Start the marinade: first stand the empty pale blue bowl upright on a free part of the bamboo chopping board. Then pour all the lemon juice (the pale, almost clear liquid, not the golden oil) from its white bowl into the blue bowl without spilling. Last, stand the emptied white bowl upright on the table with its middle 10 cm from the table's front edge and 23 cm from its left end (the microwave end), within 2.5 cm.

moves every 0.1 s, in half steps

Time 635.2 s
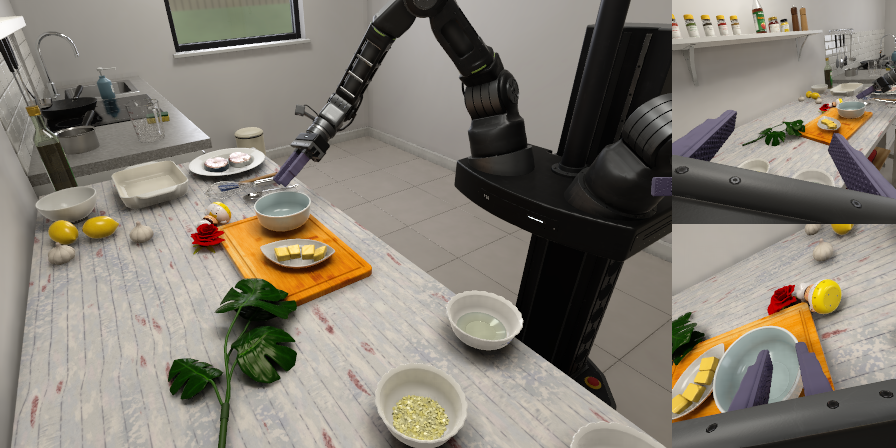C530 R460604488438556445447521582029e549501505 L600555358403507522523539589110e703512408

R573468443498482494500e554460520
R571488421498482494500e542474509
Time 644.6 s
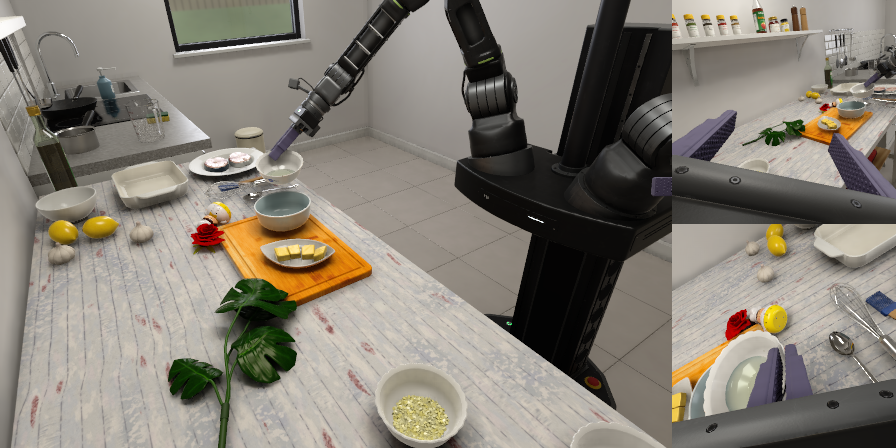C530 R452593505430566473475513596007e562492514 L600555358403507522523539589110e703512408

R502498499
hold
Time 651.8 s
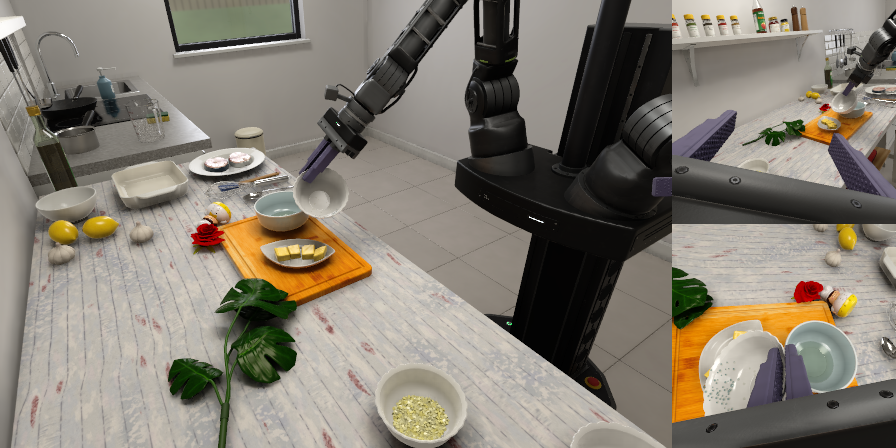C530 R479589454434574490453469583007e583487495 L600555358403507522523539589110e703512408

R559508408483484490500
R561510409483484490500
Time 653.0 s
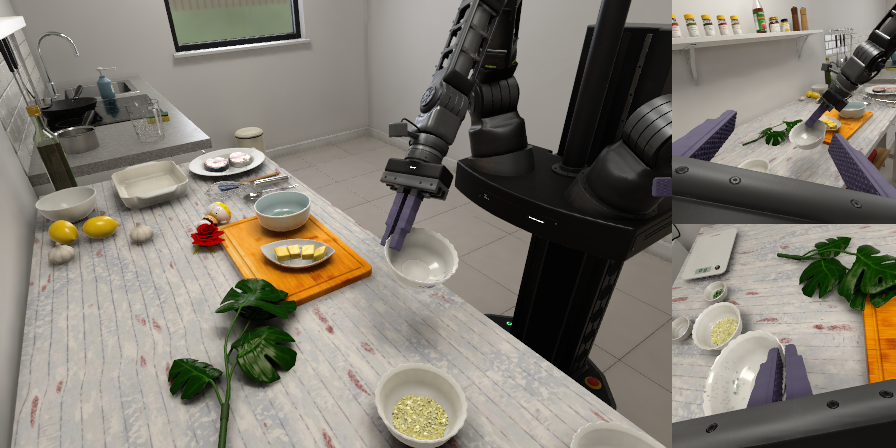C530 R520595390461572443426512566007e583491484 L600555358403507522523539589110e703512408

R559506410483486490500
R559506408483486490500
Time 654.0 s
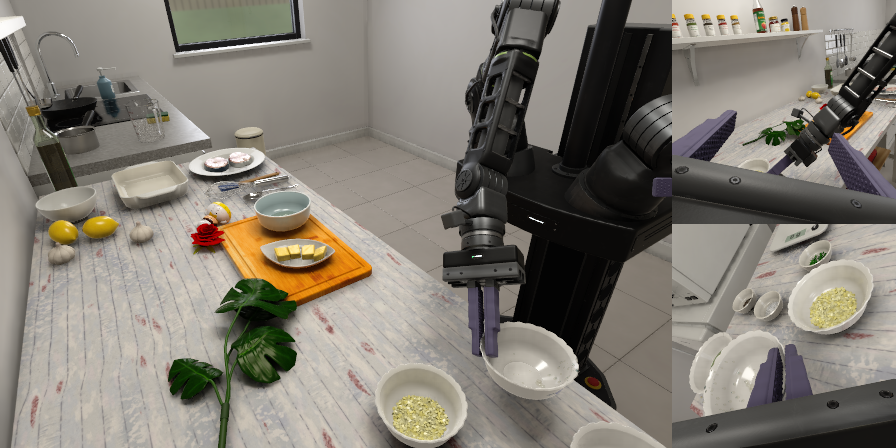C530 R547615348486558420418538542007e585512454 L600555357403507522523539589110e703512408

R502562499
R499540504
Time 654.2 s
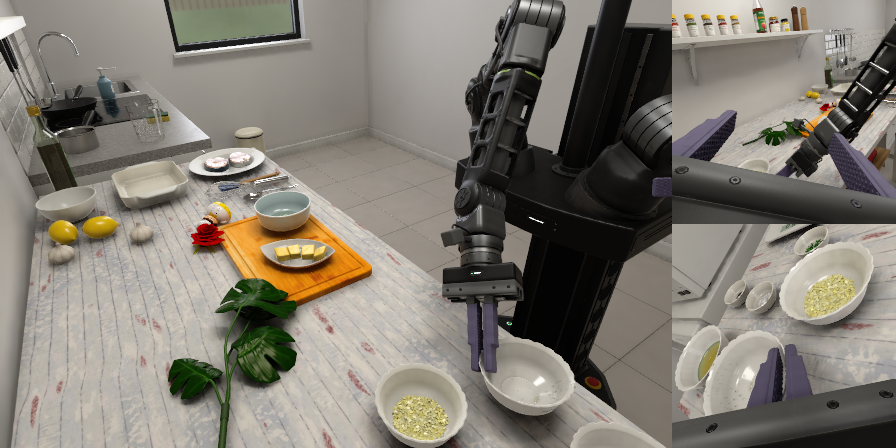C530 R547621348485558420418538542007e587517450 L600555358403507522523539589110e703512408

R499522504
R499508504
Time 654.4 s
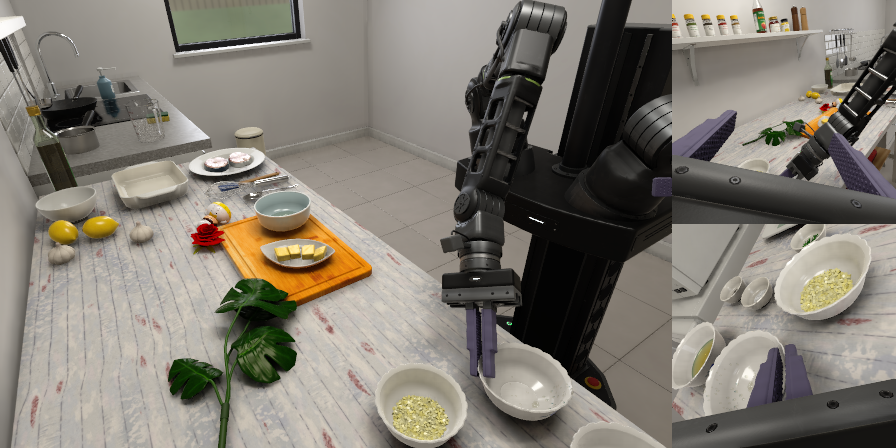C530 R547623348485558420418537542007e587519449 L600555358403507522523539589110e703512408

hold
R501498502499500498500
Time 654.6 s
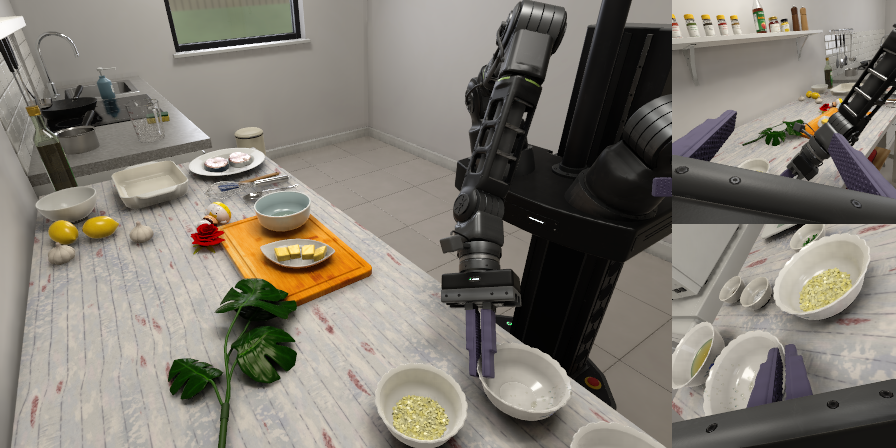C530 R547623348485558420418538542007e587519448 L600555358403507522523539589110e703512408

R501498502
hold
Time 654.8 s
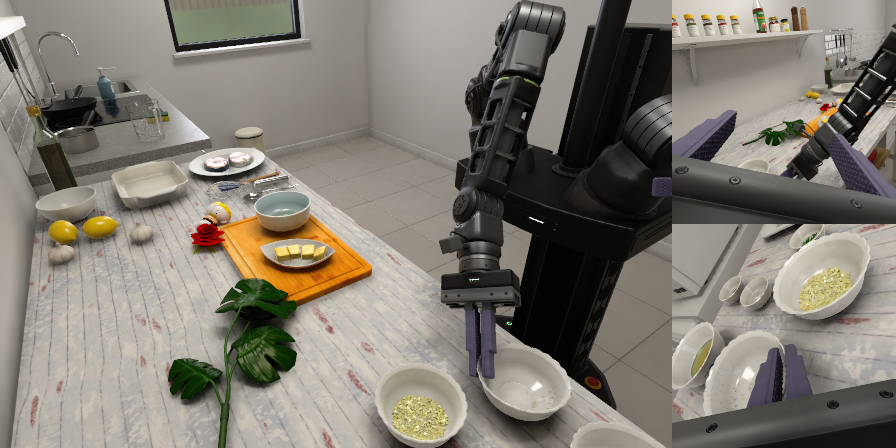C530 R547623348486558420418538542007e586519449 L600555358403507522523539589110e703512408

R501498502498500501523
hold
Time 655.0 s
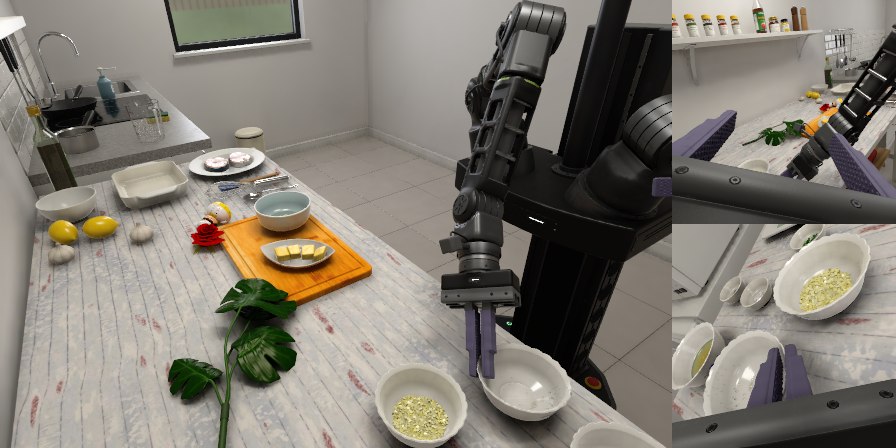C530 R547623348485558420418538542007e587519448 L600555358403507522523539589110e703512408

R501498504500500500500
hold
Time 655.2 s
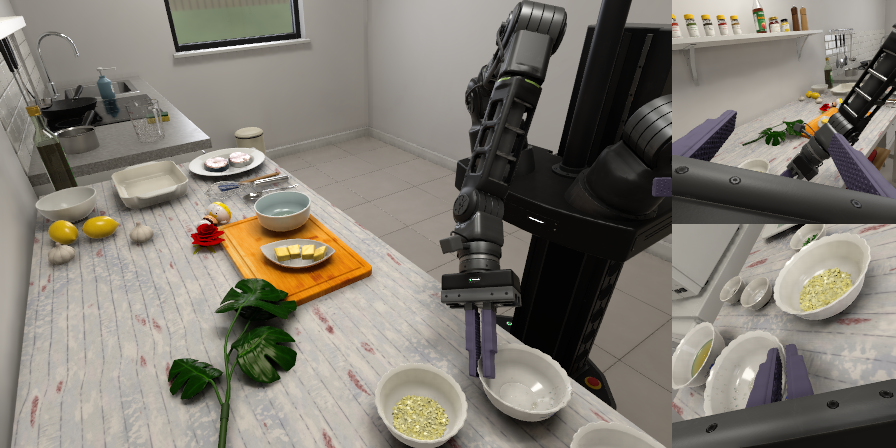C530 R547623348485558420418538542013e587519448 L600555358403507522523539589110e703512408

hold
hold
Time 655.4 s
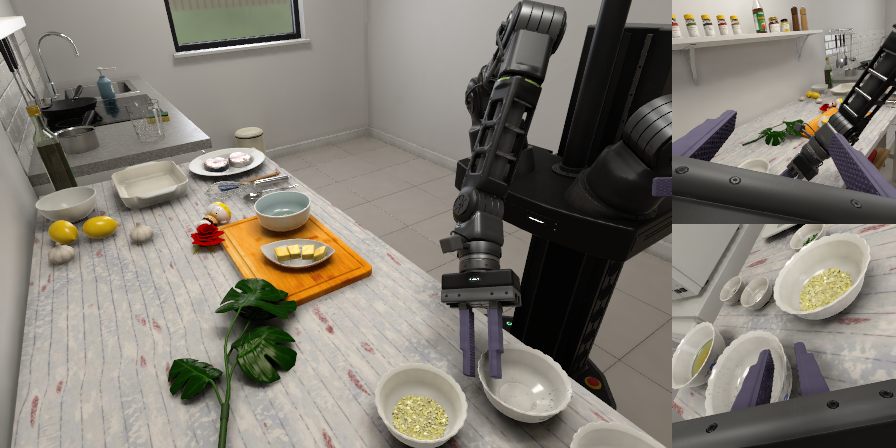C530 R547623348485558420418538542030e587519448 L600555358403507522523539589110e703512408

hold
hold
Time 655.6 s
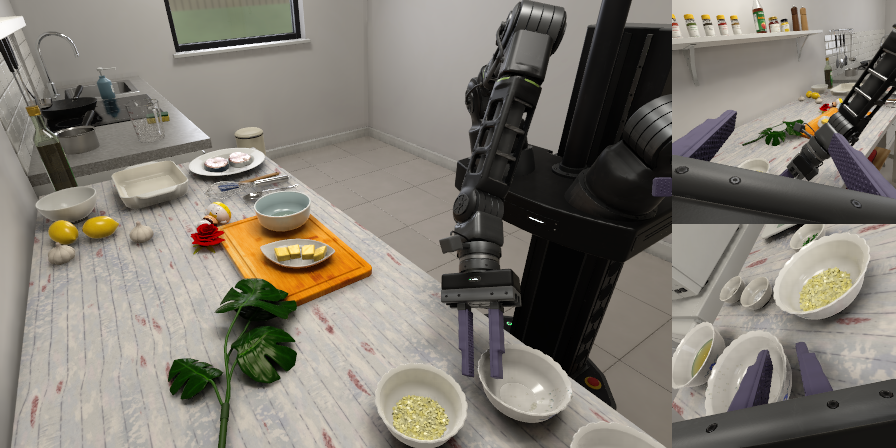C530 R547623348485558420418538542030e587519448 L600555358403507522523539589110e703512408

hold
R500490508
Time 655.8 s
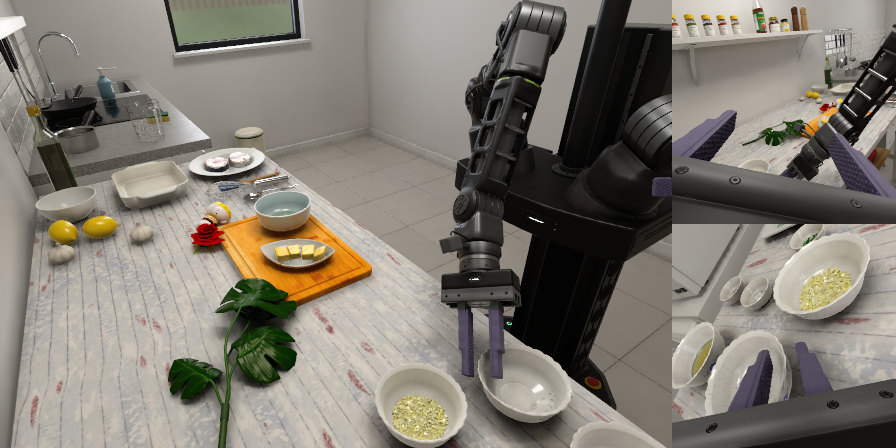C530 R547623348485558420418538542030e587519448 L600555358403507522523539589110e703512408

R499480517
R498464528
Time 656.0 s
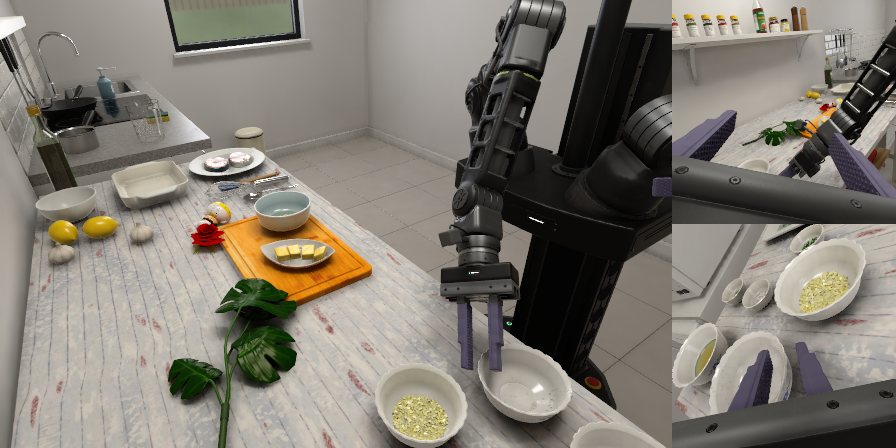C530 R547621350485558420418538542030e587517450 L600555358403507522523539589110e703512408

R497448540500500500540
R497434549500500500540
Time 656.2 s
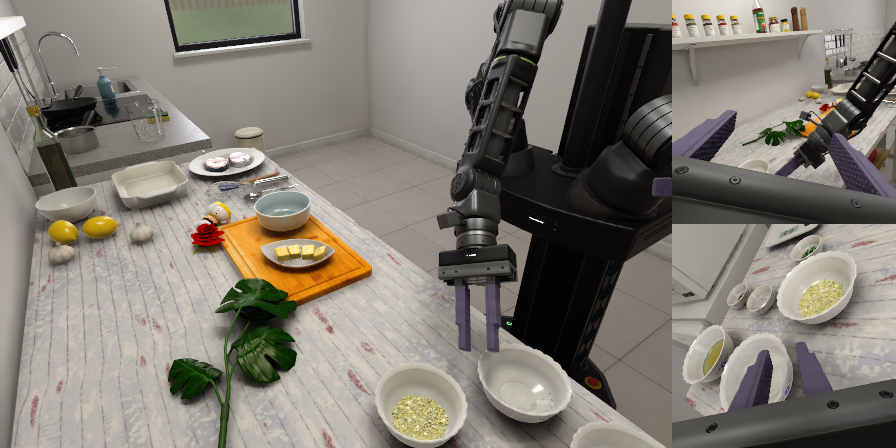C530 R547614355485558420418538542030e586512454 L600555358403507522523539589110e703512408

R497424553500500500540
R496416551500500500540
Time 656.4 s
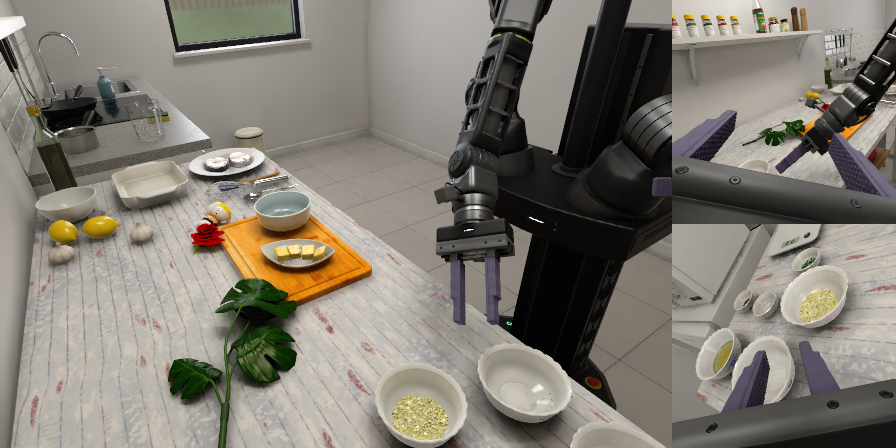C530 R546605361485558420418538542042e586504461 L600555358403507522523539589110e703512408

R496414545500500500540
R498420536500500500540
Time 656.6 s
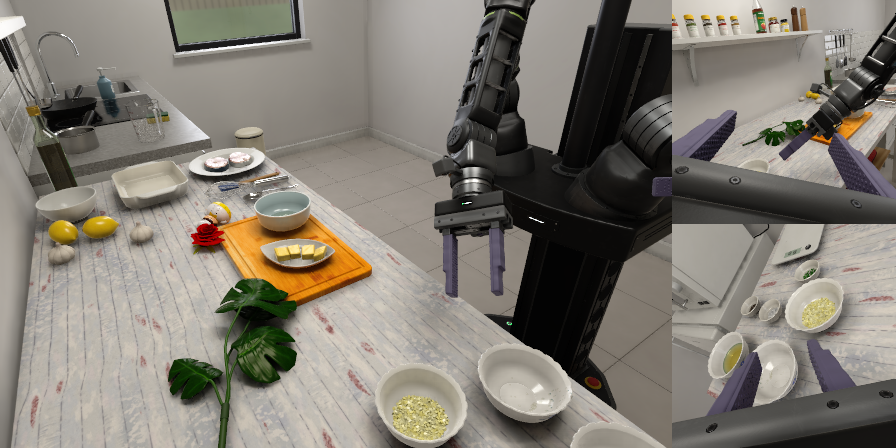C530 R546596365485557420418538542060e585498470 L600555358403507522523539589110e703512408

R498432528500500500540
R497452520500500500540
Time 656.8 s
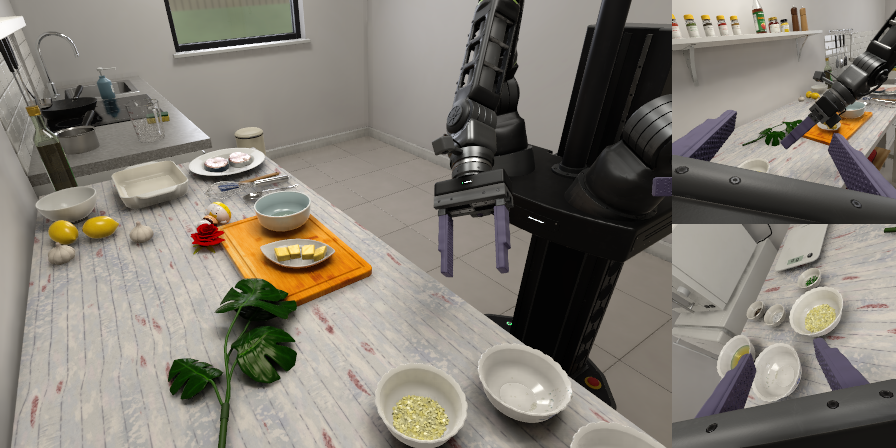C530 R546591367485557420418538542070e583494478 L600555358403507522523539589110e703512408

R498470513502500499540
R500484506
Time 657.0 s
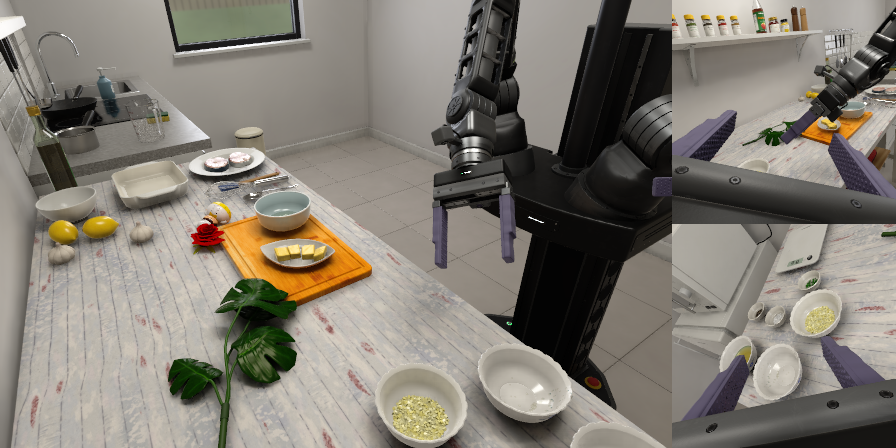C530 R546587369485558420418538543091e582492482 L600555358403507522523539589110e703512408

hold
hold
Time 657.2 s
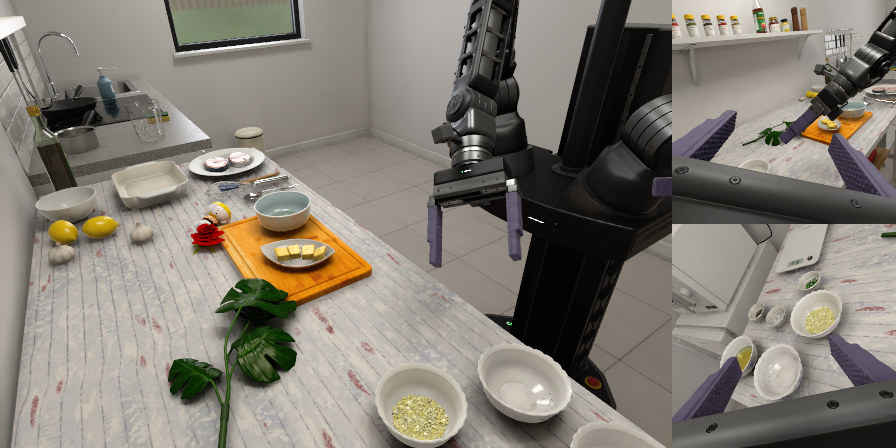C530 R546587369485558420418538543109e581492482 L600555358403507522523539589110e703512408

hold
hold
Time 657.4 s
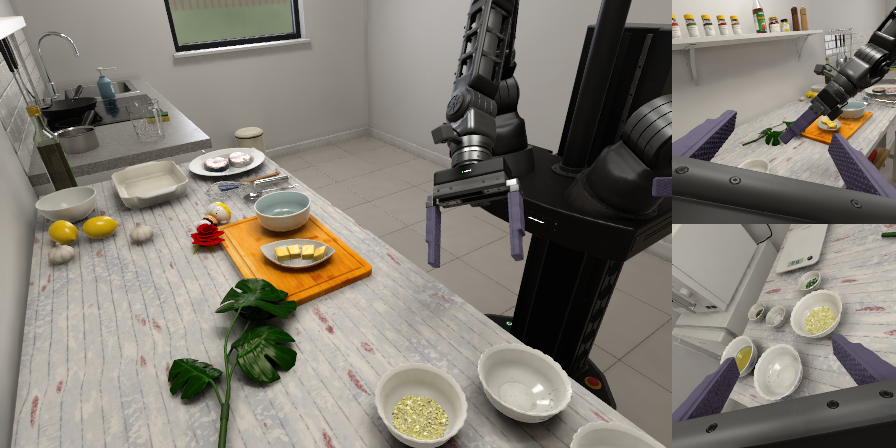C530 R546587369485558420418538543110e581492482 L600555358403507522523539589110e703512408

hold
hold
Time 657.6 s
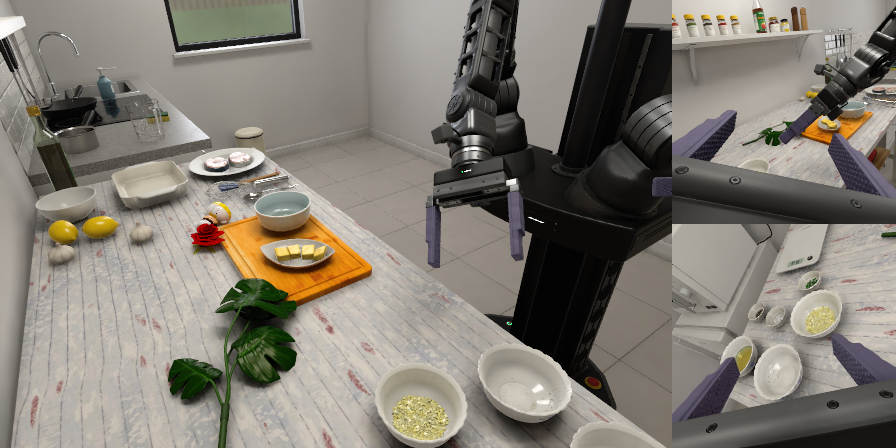C530 R546587369485558420418538543110e581492482 L600555358403507522523539589110e703512408

hold
hold
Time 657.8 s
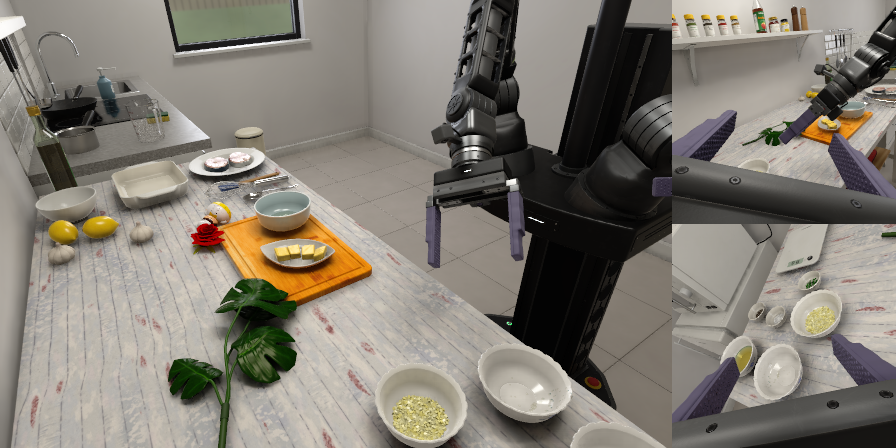C530 R546587369485558420418538543110e581492482 L600555358403507522523539589110e703512408

hold
hold
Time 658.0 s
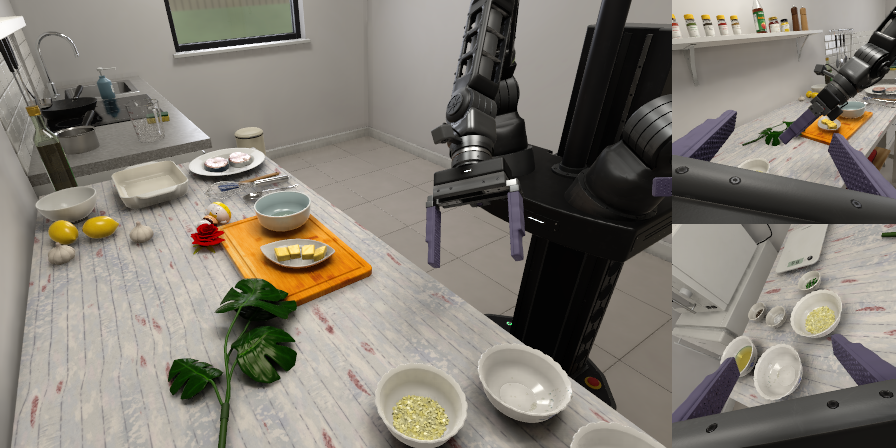C530 R546587369485558420418538543110e581492482 L600555358403507522523539589110e703512408

hold
hold
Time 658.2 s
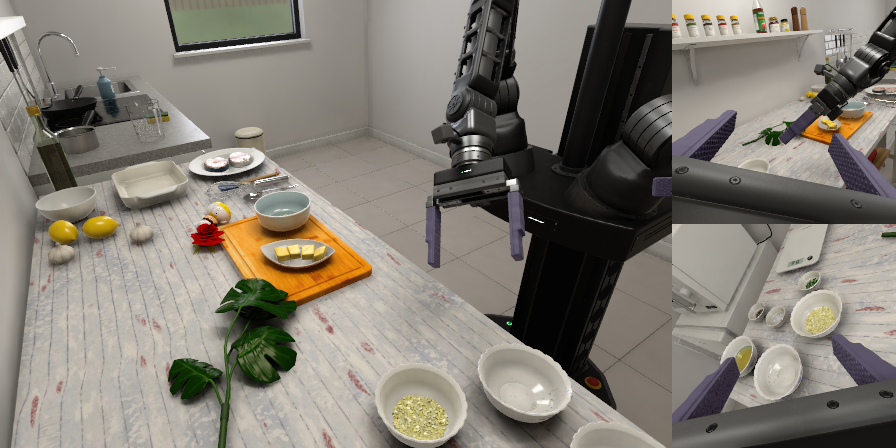C530 R546587369485558420418538543110e581492482 L600555358403507522523539589110e703512408

hold
hold
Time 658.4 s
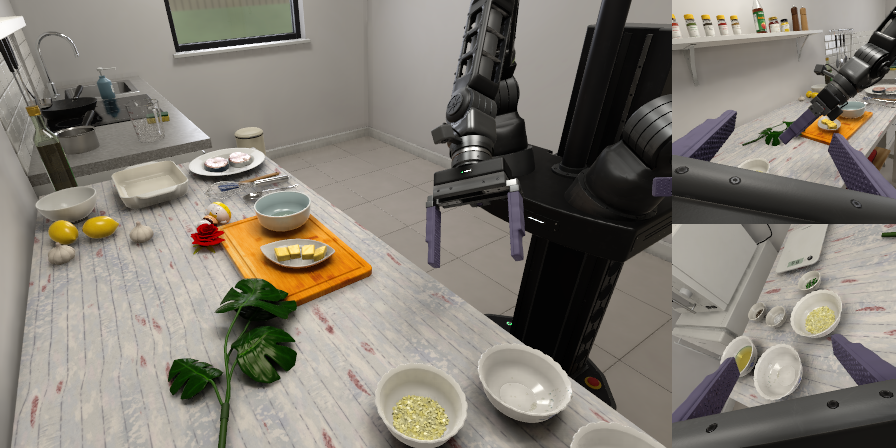C530 R546587369485558420418538543110e581492482 L600555358403507522523539589110e703512408

hold
hold
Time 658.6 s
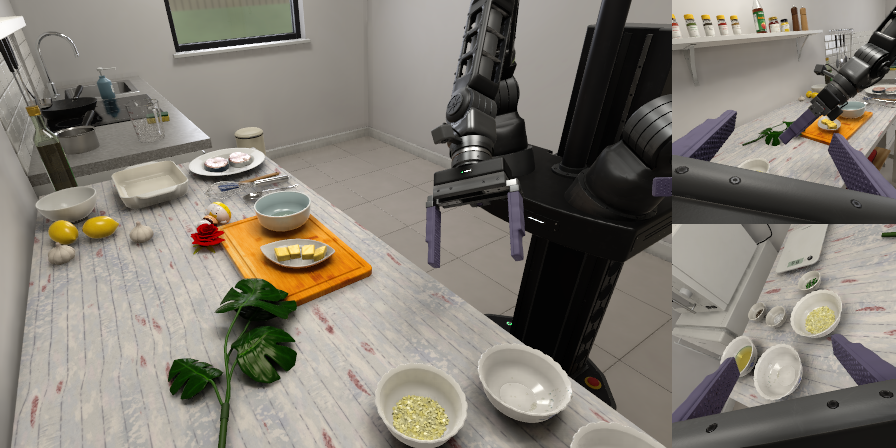C530 R546587369485558420418538543110e581492482 L600555358403507522523539589110e703512408

done
